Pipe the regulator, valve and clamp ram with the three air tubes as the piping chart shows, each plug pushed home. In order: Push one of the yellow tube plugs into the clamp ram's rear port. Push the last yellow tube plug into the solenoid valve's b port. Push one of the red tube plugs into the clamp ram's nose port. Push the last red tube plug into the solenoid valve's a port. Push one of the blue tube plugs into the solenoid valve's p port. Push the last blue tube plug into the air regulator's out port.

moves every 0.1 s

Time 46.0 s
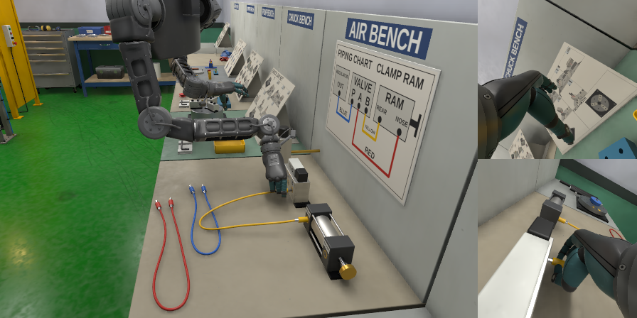C526 R537642478517599500500499400001t516535605i519557608m506545563r490543556e439586493 L499606619547571552418557497096t515512623i521394624m504394625r487393622e424559675

hold
R503499501
R501499500
R498499500
R497499500
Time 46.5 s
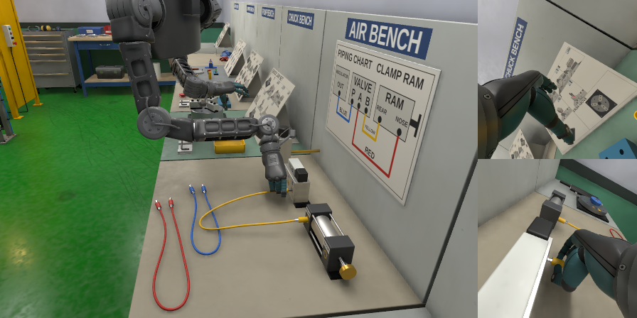C526 R537642478518598500500500400001t517535605i519557608m506545563r490543556e437587493 L499606619547571552418557497096t515512623i521394624m504394625r487393622e424559675

R497500499
hold
hold
hold
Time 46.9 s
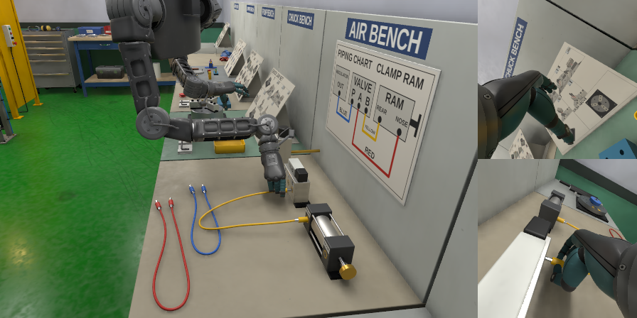C526 R536642478518598500500500400001t517535605i519557608m506545563r490543556e437587493 L499606619547571552418557497096t515512623i521394624m504394625r487393622e424559675

R499498503500500497500
R499497505500499493500
R500498504
R503499501501500498500
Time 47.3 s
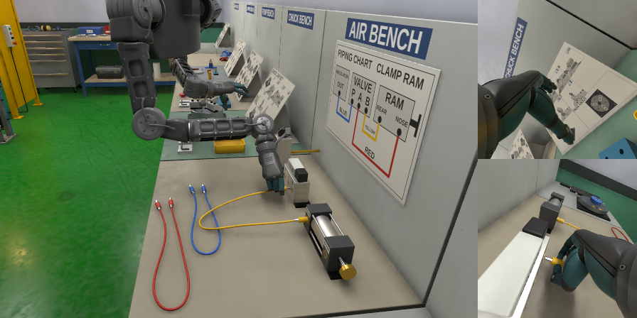C526 R536641480524597500501500400001t517535605i519557608m506545563r490543556e434587493 L499606619547571552418557497096t515512623i521394624m504394625r487393622e424559675

R505499500
R504500500500500500500
R505500501
R506500501
